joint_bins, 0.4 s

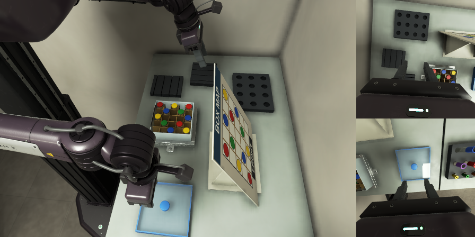R joints -34 -1 1 122 -2 -88 0, 276 -227 142, -1 0 -100, -1 -100 0, 46. L joints -25 13 -2 122 -31 -74 41, 377 203 187, 34 -1 -94, 0 -100 1, 43. Torso joints 945. Base. Camera 392 -420 708, -11 58 -80, 99 11 -5

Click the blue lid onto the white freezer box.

128 128 128 128 128 128 128 106 127 109 156 135 108 130 116 117 128 128 128 128
